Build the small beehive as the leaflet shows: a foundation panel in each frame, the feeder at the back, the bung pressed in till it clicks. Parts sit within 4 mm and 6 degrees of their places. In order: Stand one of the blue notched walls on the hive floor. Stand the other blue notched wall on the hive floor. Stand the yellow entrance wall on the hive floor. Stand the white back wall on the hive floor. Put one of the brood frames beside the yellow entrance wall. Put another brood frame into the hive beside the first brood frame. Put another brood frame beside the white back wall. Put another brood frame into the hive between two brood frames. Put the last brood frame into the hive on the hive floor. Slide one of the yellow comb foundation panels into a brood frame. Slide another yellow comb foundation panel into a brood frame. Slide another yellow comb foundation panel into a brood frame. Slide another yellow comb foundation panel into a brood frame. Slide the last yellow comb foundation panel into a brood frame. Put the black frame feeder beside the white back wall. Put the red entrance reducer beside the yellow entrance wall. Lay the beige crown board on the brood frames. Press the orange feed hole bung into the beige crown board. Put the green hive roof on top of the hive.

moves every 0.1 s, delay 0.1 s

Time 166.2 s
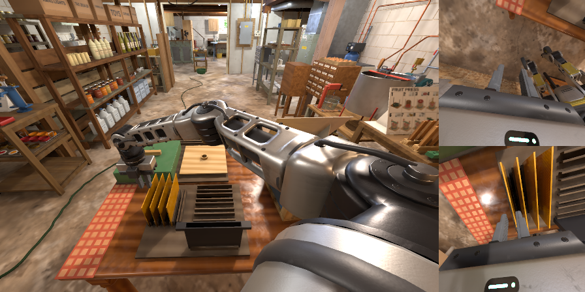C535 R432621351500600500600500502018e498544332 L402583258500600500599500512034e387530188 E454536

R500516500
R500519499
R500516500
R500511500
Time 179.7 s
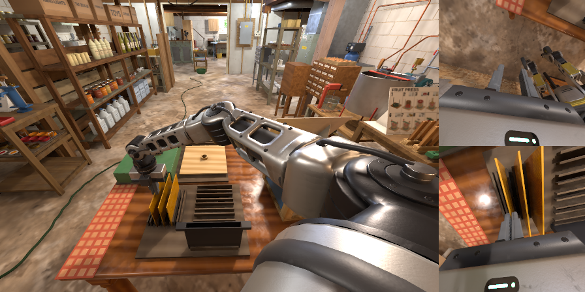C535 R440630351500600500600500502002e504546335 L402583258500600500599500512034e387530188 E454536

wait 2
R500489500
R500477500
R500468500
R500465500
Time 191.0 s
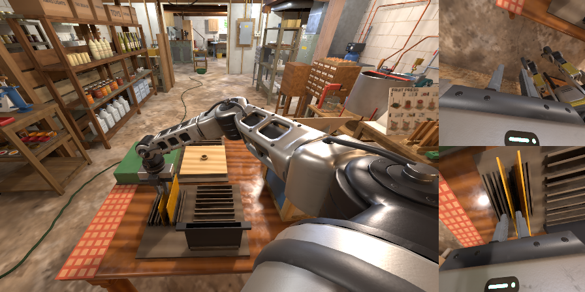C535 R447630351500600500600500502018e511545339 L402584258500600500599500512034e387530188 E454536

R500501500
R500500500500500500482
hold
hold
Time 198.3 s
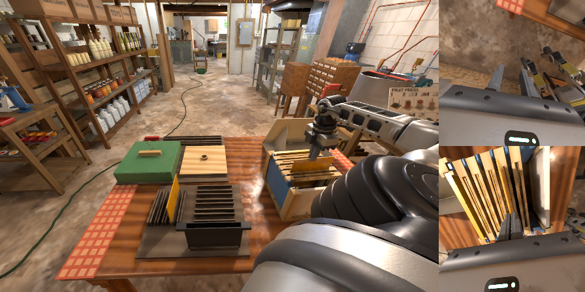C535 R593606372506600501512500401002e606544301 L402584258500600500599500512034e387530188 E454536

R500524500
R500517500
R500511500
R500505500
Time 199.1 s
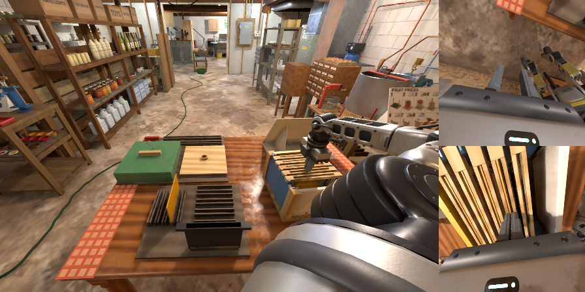C535 R593619372506600501512500401002e605545303 L402584258500600500599500512034e387530188 E454536

hold
hold
R499498500
R495488499500499500500
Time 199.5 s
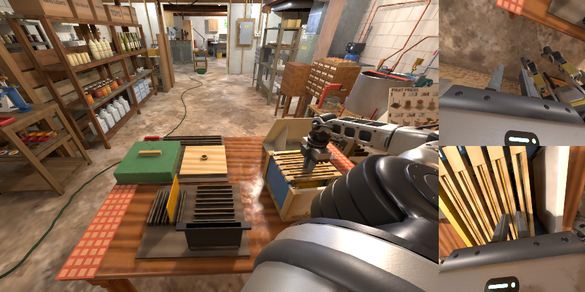C535 R593619372506600501512500401018e605545303 L402584258500600500599500512034e387530188 E454536

R488481498500496500500
R471487495499491501500e500499500
R455497493499487501500e497500506
R447502493499484500500e494498512
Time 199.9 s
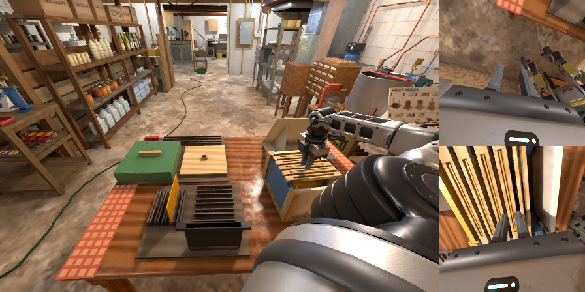C535 R586614371506600501519500402018e605544303 L402584258500600500599500512034e387530188 E454536

R447503493499484500500e491496517
R447503493499484501500e490495518
R447503492499484501500
R447503492499484501500
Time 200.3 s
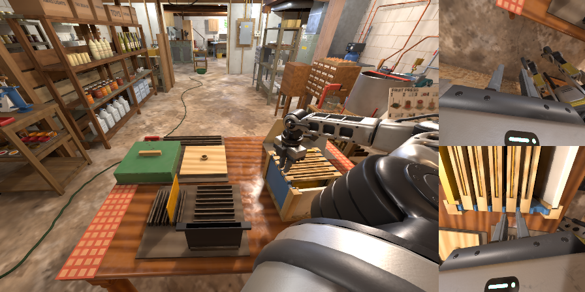C535 R563615367505600501542499409018e601543310 L402584258500600500599500512034e387530188 E454536

R447503493499484501500
R447502493500484501500
R447502492500484501500
R448503492499484501500
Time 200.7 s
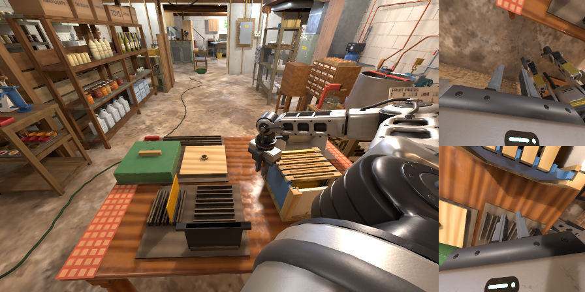C535 R540616364504600502563499422018e592539322 L402584258500600500599500512034e387530188 E454536

R448503492499484501500
R447503492499484501500
R447502493499484501500
R447503493500484501500
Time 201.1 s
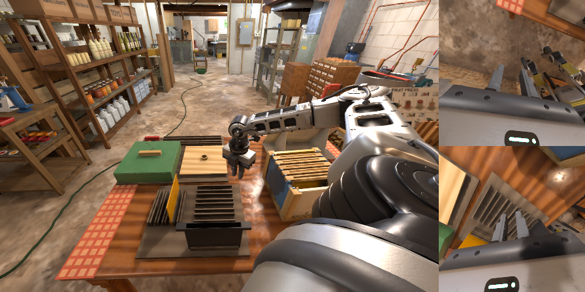C535 R516617360503600501580498440018e577536334 L402584258500600500599500512034e387530188 E454536

R447503493500483501500
R447502492499484501500
R447502492499484501500
R447503493500484501500
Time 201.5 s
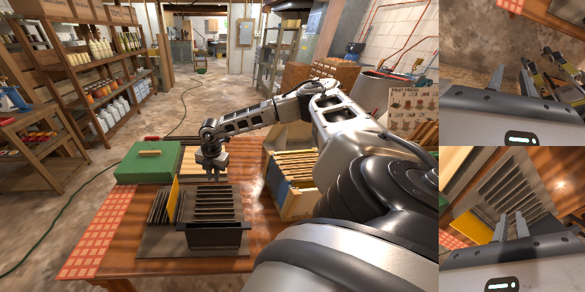C535 R493619357502600501592498462018e556535342 L402584258500600500599500512034e387530188 E454536

R448503493500484501500e450502504
R449502492500484501500e451501501
R451502493500485501500
R459502494499487501500
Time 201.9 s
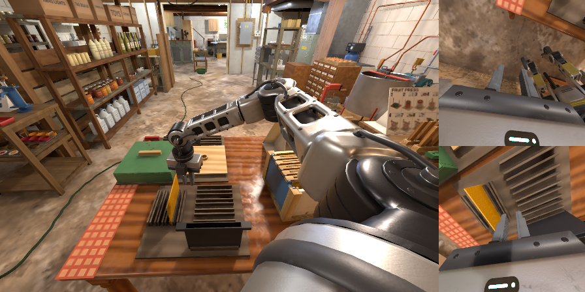C535 R470620354501600501599499486018e535536344 L402584258500600500599500512034e387530188 E454536

R468502495499490500500
R480503498500494501500
R490506499501497501500
hold
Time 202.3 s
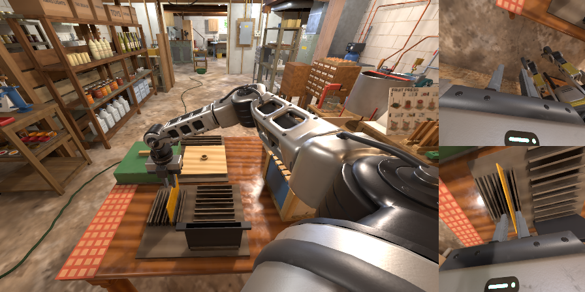C535 R455621352501600499600499501018e521538342 L402584258500600500599500512034e387530188 E454536

R499501500500500500500
hold
hold
hold
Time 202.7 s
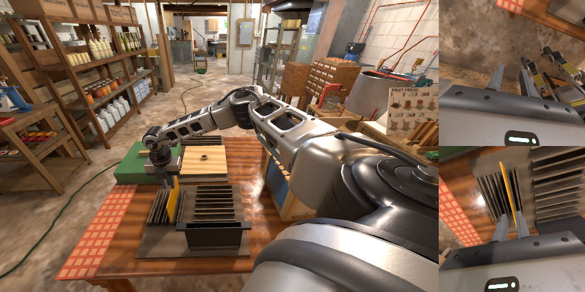C535 R454622351500600500600500502018e520539342 L402584258500600500599500512034e387530188 E454536

R501508500
R501516500
R500518500
R500515500
R500511499
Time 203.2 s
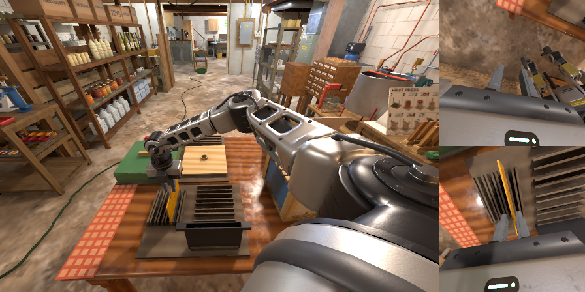C535 R454627352500600500600500502018e519542342 L402584258500600500599500512034e387530188 E454536

R500507500
hold
hold
R500500500500500500482
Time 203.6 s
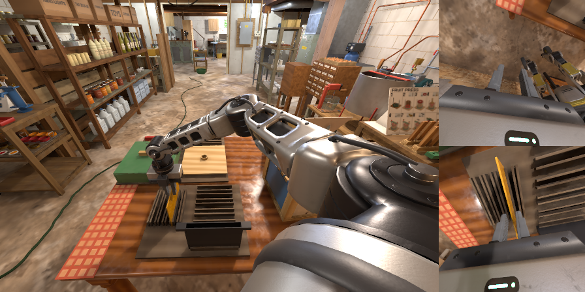C535 R454631351500600500600500502018e518544341 L402584258500600500599500512034e387530188 E454536

hold
hold
hold
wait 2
R500489500
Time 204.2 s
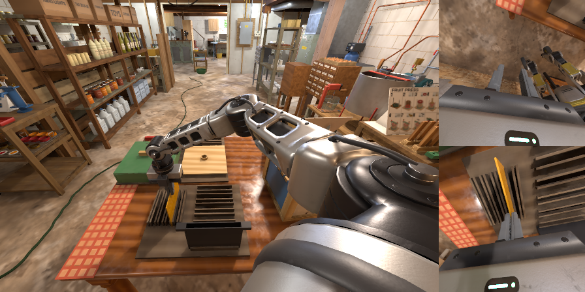C535 R454631351500600500600500502002e518544341 L402584258500600500599500512034e387530188 E454536

R500477500
R500470500
R502467500500501500500
R510463501500503500500
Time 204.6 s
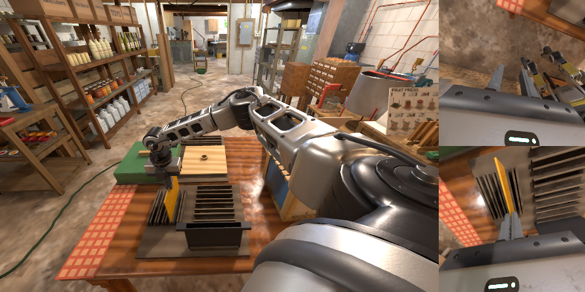C535 R455621351500600500600500502002e520539342 L402584258500600500599500512034e387530188 E454536

R521462502500506500500
R535470503500511500500e539479504
R546479504500514500500
R550484504500515499500
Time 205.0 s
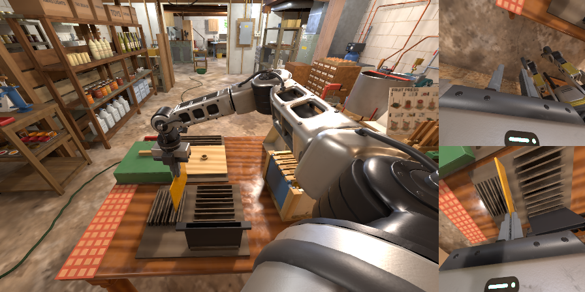C535 R466606352500600501599501489002e532530344 L402583258500600500599500512034e387530188 E454536

R551485505500516499500
R551486505500516499500
R552487505500516499500
R552488504500516499500
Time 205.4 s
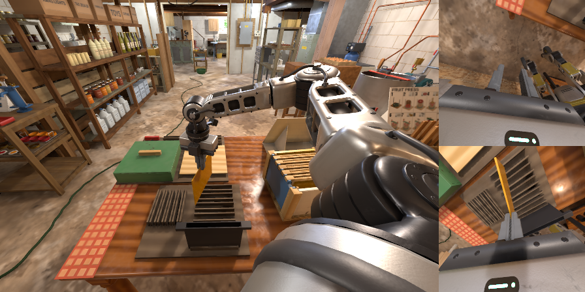C535 R488599355500600501594500466002e555528342 L402583258500600500599500512034e387530188 E454536

R552488504501515499500
R551488505501515499500
R552488505500516499500
R552488505500516499500
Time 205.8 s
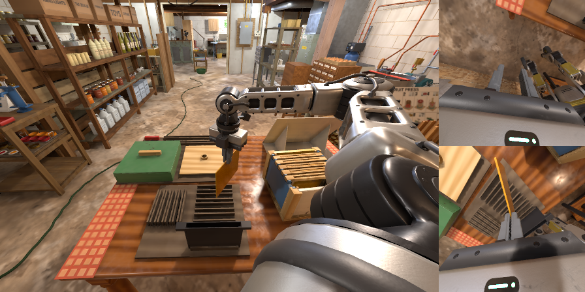C535 R511594356501600502583500445002e577532334 L402583258500600500599500512034e387530188 E454536

R552488505500516499500
R552488505500516499500
R552488505500516499500
R552488505501516499500
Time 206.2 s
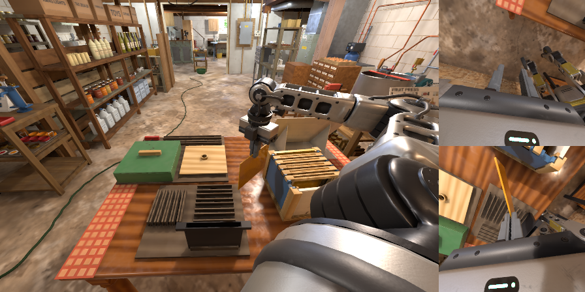C535 R534588358502600501567500426002e593539321 L402583258500600500599500512034e387530188 E454536

R552488505501516499500
R552490505500516499500
R553493505500516499500e514500476
R553496505500516499500e514490476
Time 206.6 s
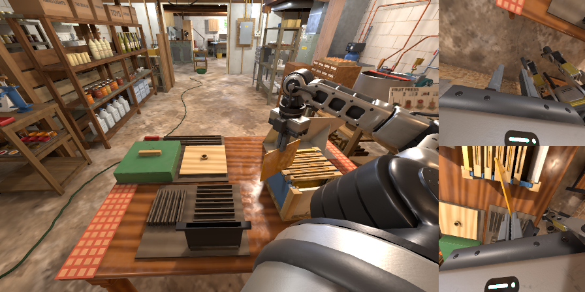C535 R557584360503600501547500412002e602545309 L402583258500600500599500512034e387530188 E454536

R553498504500516498500e514485475
R551501505501515498500
R549503505501515499500
R542503504501513500500
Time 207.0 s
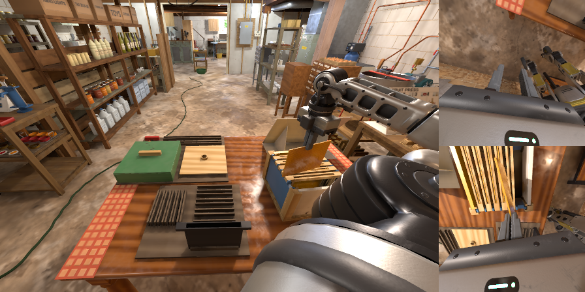C535 R580584362505600501525500403002e607541298 L402584258500600500599500512034e387530188 E454536

R532503502500510499500
R519505501500506499500
R509506501
R504504501
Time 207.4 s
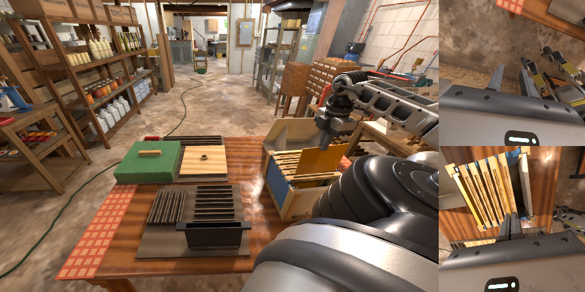C535 R592586363505600501512500401002e609541294 L402584258500600500599500512034e387530188 E454536

hold
R500500500500501500500
hold
hold
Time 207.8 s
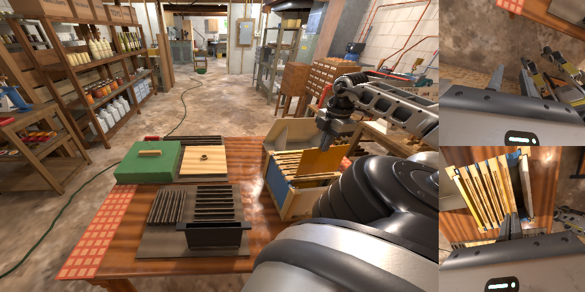C535 R593586363505600501511500401002e609541294 L402584258500600500599500512034e387530188 E454536

R499501500
R499503501
R499505501
R499506500
R498505500
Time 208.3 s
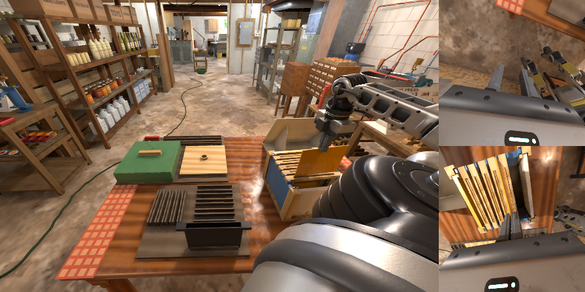C535 R592588364505600501511500401002e609541294 L402584258500600500599500512034e387530188 E454536

R498505500e500503499
R498505500e500503499
R500507500e500503499
R503512500500501502500
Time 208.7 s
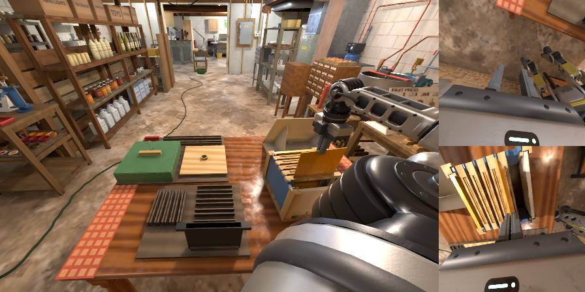C535 R592590364505600501511500401002e609542294 L402584258500600500599500512034e387530188 E454536

R506519500500501504500
R505526500500500504500
R503532501e499507501
R501535501500500501500
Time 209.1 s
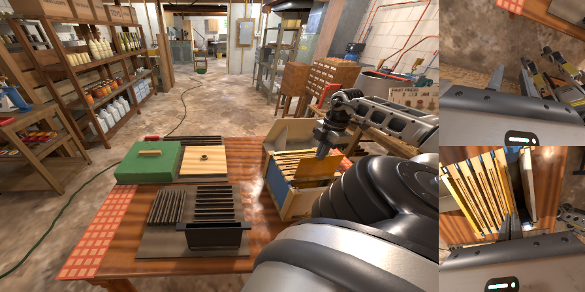C535 R593599364501600500511500401002e609543293 L402584258500600500599500512034e387530188 E454536

R500535500
R500531500
R500524500
R500516500e499505501
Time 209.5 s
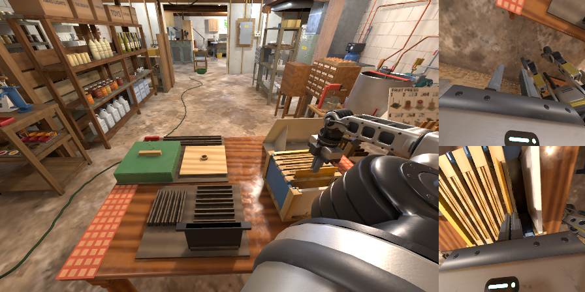C535 R594614364500600500511500401002e608545295 L402584258500600500599500512034e387531188 E454536

R500510500
R500505500
hold
hold
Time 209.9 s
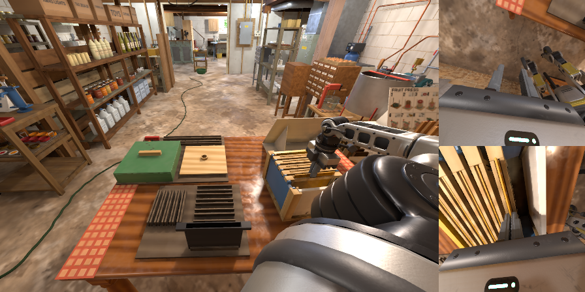C535 R594619364500600500511500401002e608546295 L402584258500600500599500512034e387530188 E454536

hold
R500500500500500500516
hold
hold
hold
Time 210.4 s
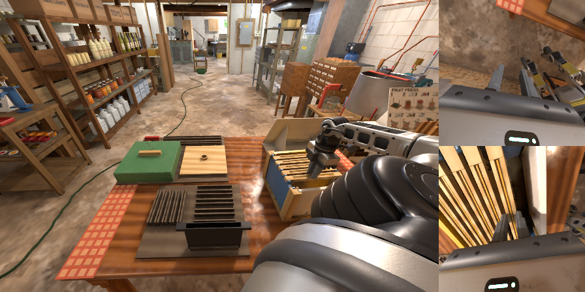C535 R594619364500600500511500401018e608546295 L402584258500600500599500512034e387530188 E454536

R496496498
R489489494
R476487488
R461492482500501500500e502500494
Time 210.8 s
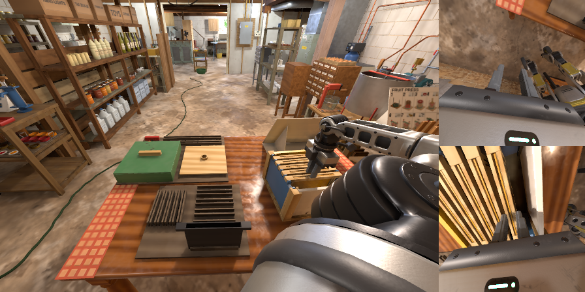C535 R590616362500600500511500401018e608546294 L402584258500600500599500512034e387530188 E454536

R452497478500502500520e500503498
R450500476e499501502
R450501476499501500500e498497508
R449501476499501500500e496498513
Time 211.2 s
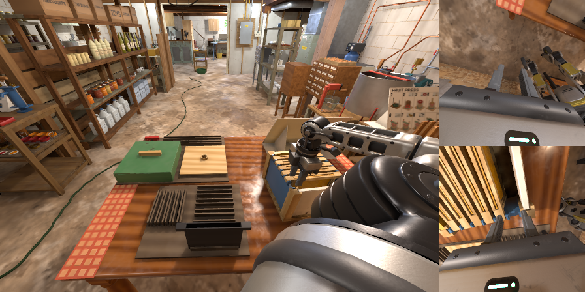C535 R569615352500600500509500400038e609546293 L402584258500600500599500512034e387530188 E454536

R449501477e494500517
R450501477500502501500e491498522
R450502477e488495528
R450502476e482492535
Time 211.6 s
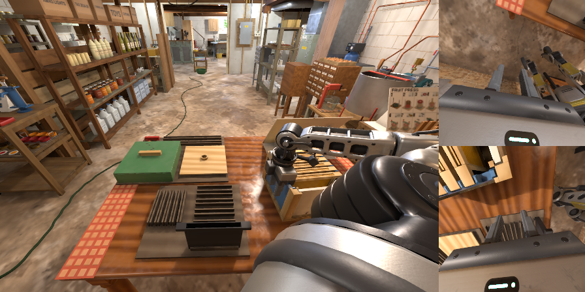C535 R547615342500600500507500400038e606545301 L402584258500600500599500512034e387530188 E454536

R450501476500501500500e475487542
R450501476500502500500
R450502477
R450502477499502501500
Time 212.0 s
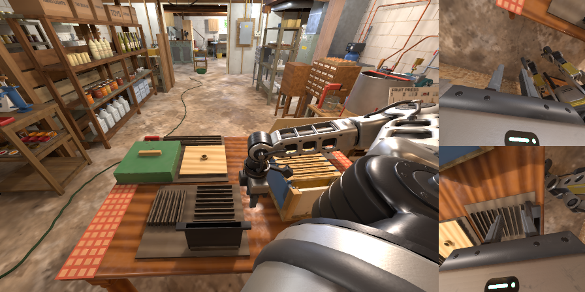C535 R525616331501600501505501400038e595540319 L402584258500600500599500512034e387530188 E454536

R450503476499502501500
R450503477
R456503480500501500500
R463502483
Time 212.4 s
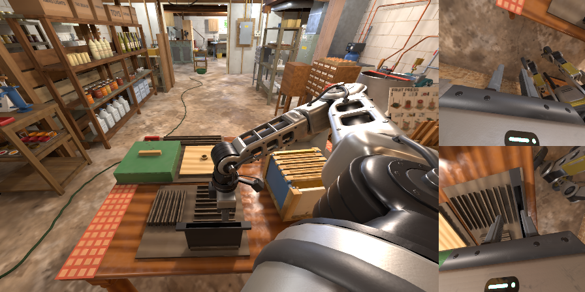C535 R503617321501600500504500400038e571536337 L402584258500600500599500512034e387530188 E454536

R474503488500501501500
R485505493
R494505497
hold
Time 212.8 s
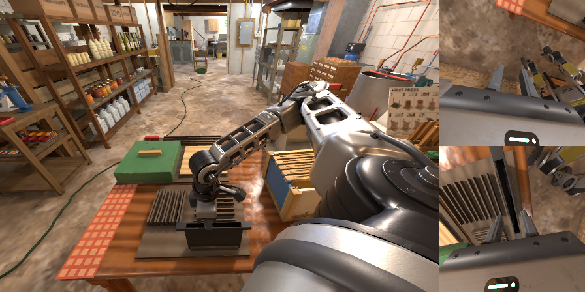C535 R494619316500600500502500400038e555537343 L402584258500600500599500512034e387530188 E454536

R500501500
hold
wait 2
R500508500
R500516500
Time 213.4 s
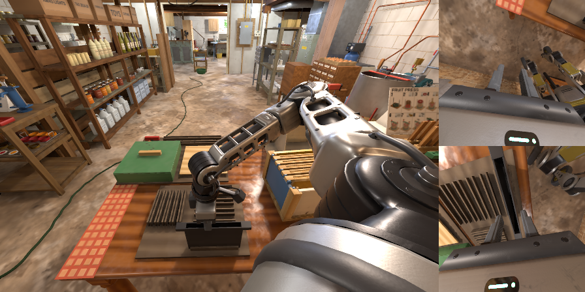C535 R493619316500600500502500400038e555537343 L402584258500600500599500512034e387530188 E454536

R500517500
R500515501
R500511501
R500507500
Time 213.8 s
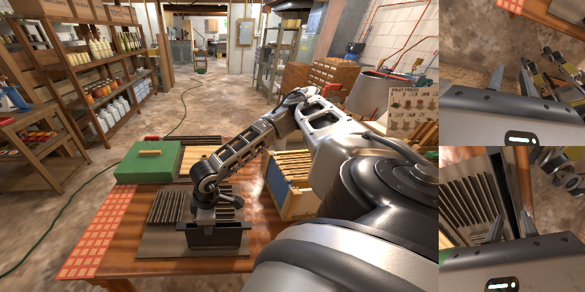C535 R493627317500600500502500400038e553540343 L402584258500600500599500512034e387530188 E454536

R500503500
hold
hold
R500500500500500500462
hold
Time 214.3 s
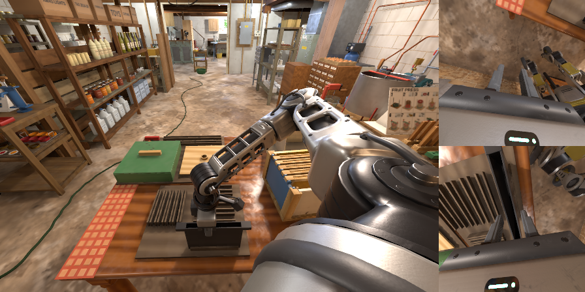C535 R493628317500600500502500400038e552541343 L402584258500600500599500512034e387530188 E454536

hold
hold
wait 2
R500489499
R500476499
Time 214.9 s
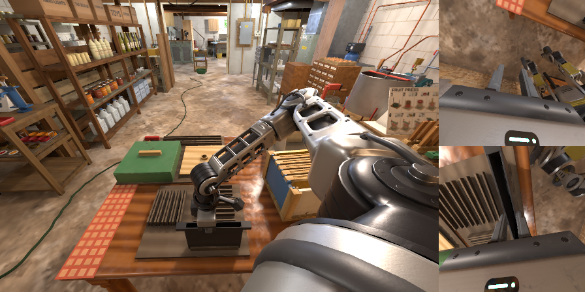C535 R493628317500600500502500400020e552541343 L402584258500600500599500512034e387530188 E454536

R500465500
R501459502e512482497 Le500499500
R506456508e520482494
R513455516e532485490
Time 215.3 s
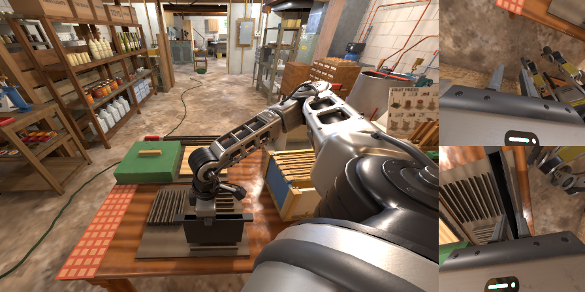C535 R494614317500600500502500400020e557535342 L402584258500600500599500512034e387530188 E454536

R520458523
R525462527500499500500
R528466529
R531469529500499499500
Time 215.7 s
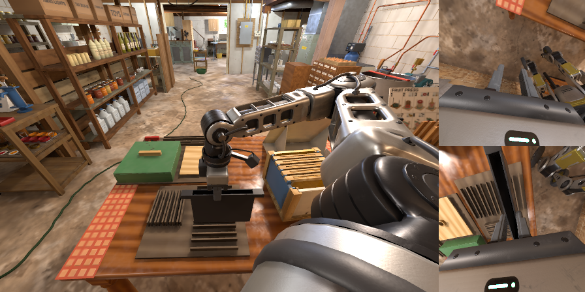C535 R502596326500600500503500400020e573532336 L402584258500600500599500512034e387530188 E454536

R536474529500499499500
R541480527
R545488525500499500500
R548493523500498500500
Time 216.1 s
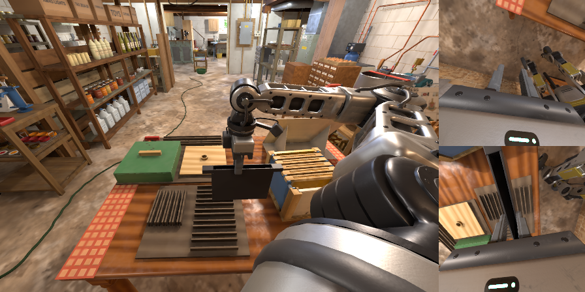C535 R517584338500600500504500400020e588536326 L402584258500600500599500512034e387530188 E454536

R550497521e525521469
R550499520501499499500
R550500520
R551500520500499499500e516500474
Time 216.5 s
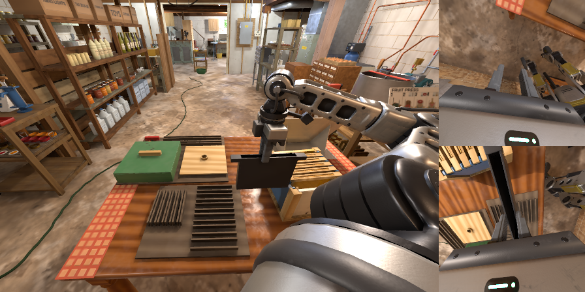C535 R538582347499600500507500400020e600544312 L402584258500600500599500512034e387530188 E454536

R551500519500499499500e514489477
R551500517500499499500e513482478
R552500513501499499500e511486478
R553499508501499499500e510491477
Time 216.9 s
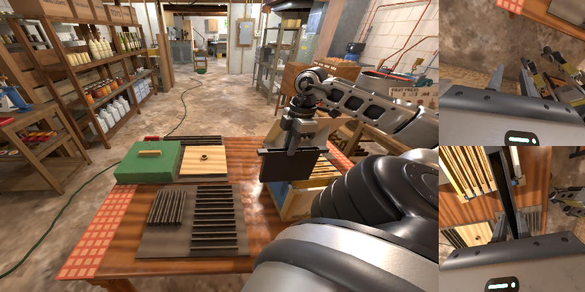C535 R561582355499600499509499400020e606541301 L402584258500600500599500512034e387530188 E454536

R553499501500499499500e510491474
R550499497500499499500e508493476
R542499496e506496480
R532500496500499500500
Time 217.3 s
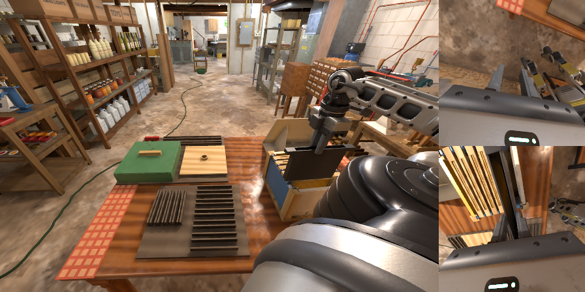C535 R584582357500600500510500401020e610538290 L402584258500600500599500512034e387530188 E454536

R520502498
R510504499
R504504499
hold
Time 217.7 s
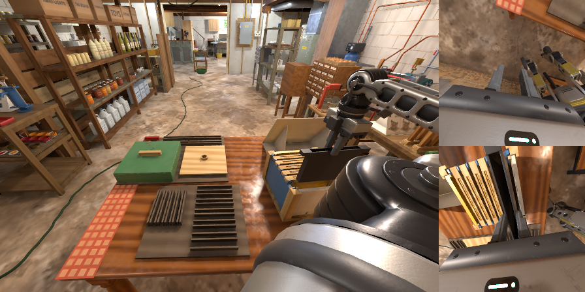C535 R594583356500600500511500401020e611537286 L402584258500600500599500512034e387530188 E454536

hold
hold
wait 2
R499509501
R499520502500499500500
